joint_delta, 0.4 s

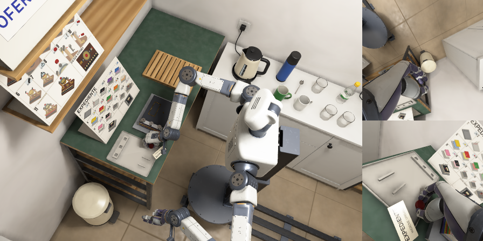R joints 80 19 -117 100 33 -68 106, 529 -28 20, 0 0 -100, 100 -3 0, 22, tips 15 28 124, 24 65 125, 6 66 125, -9 40 59, -21 40 54. L joints 46 95 -72 130 46 -43 -124, 463 403 160, 95 -3 -31, 31 1 95, 10, tips 15 -34 124, 24 -59 125, 7 -60 125, -10 -40 66, -21 -39 59. Torso joints 779. Camera 398 645 1703, -1 -46 -89, -98 -17 10

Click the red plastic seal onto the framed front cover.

R556540500562531499481485t501513497i499494498m500494498r499502497l500501498 L502502502503503497499499i500500500m500499500r500500500l500500500 T498
